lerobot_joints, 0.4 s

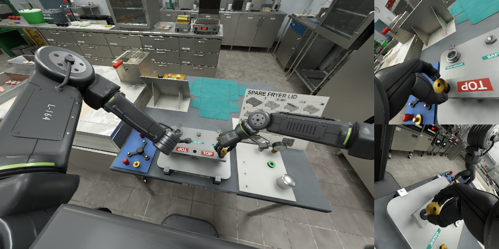R joints 90 45 -111 105 121 -48 -67, 427 -97 942, 0 1 -100, -31 95 1, 23, tips 13 22 104, 20 58 105, 5 57 105, -9 35 47, -18 35 42. L joints 107 28 -139 129 47 -77 143, 428 155 922, 0 0 -100, -87 -49 0, 39, tips 13 -13 105, 20 -65 105, 5 -65 106, -8 -34 56, -18 -33 50. Torso joints 772. Base. Camera 131 13 1439, 64 12 -76, 18 -98 0
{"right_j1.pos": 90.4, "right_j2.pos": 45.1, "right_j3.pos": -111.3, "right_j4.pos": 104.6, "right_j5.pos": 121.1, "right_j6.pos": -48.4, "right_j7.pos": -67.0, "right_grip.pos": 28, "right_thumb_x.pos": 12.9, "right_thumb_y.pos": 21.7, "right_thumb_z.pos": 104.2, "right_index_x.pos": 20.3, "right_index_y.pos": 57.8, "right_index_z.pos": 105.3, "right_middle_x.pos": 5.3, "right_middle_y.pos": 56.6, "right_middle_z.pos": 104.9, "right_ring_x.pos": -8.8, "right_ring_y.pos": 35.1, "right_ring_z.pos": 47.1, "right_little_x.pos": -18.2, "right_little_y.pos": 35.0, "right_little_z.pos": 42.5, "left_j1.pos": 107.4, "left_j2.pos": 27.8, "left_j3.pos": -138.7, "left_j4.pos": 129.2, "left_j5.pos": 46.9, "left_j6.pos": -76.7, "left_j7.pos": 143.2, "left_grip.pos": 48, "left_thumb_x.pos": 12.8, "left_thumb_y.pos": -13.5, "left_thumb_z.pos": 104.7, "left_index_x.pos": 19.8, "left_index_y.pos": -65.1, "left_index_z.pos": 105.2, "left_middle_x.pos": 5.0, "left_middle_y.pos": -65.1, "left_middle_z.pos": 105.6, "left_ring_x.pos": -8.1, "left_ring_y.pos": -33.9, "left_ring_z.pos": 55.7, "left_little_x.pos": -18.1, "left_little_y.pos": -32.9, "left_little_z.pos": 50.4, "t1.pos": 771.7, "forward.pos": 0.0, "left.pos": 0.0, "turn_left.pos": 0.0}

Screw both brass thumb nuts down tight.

{"right_j1.pos": 89.4, "right_j2.pos": 44.8, "right_j3.pos": -111.2, "right_j4.pos": 103.6, "right_j5.pos": 121.0, "right_j6.pos": -48.3, "right_j7.pos": -67.9, "right_grip.pos": 10, "right_thumb_x.pos": 15.3, "right_thumb_y.pos": 41.8, "right_thumb_z.pos": 98.2, "right_index_x.pos": 18.6, "right_index_y.pos": 47.0, "right_index_z.pos": 102.5, "right_middle_x.pos": 5.3, "right_middle_y.pos": 48.5, "right_middle_z.pos": 101.9, "right_ring_x.pos": -9.0, "right_ring_y.pos": 35.3, "right_ring_z.pos": 46.9, "right_little_x.pos": -17.7, "right_little_y.pos": 34.2, "right_little_z.pos": 43.0, "left_j1.pos": 107.3, "left_j2.pos": 27.8, "left_j3.pos": -138.7, "left_j4.pos": 129.2, "left_j5.pos": 46.7, "left_j6.pos": -76.7, "left_j7.pos": 143.3, "left_grip.pos": 49, "left_thumb_x.pos": 12.5, "left_thumb_y.pos": -13.4, "left_thumb_z.pos": 104.7, "left_index_x.pos": 19.8, "left_index_y.pos": -65.3, "left_index_z.pos": 105.2, "left_middle_x.pos": 5.0, "left_middle_y.pos": -65.6, "left_middle_z.pos": 105.7, "left_ring_x.pos": -8.1, "left_ring_y.pos": -33.9, "left_ring_z.pos": 55.8, "left_little_x.pos": -17.9, "left_little_y.pos": -32.9, "left_little_z.pos": 50.0, "t1.pos": 771.7, "forward.pos": -0.1, "left.pos": 0.1, "turn_left.pos": 0.0}
